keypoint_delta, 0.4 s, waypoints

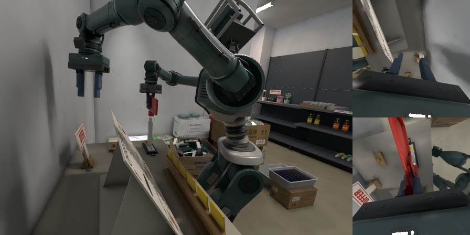R -133 131 872, 0 100 -1, 93 0 37, 10. L -283 51 534, -1 99 -11, -100 0 5, 44. Base. Camera 377, 1 20 98, 100 -7 0

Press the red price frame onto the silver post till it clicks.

R497510503510500501492500494 L500500500 B501500500
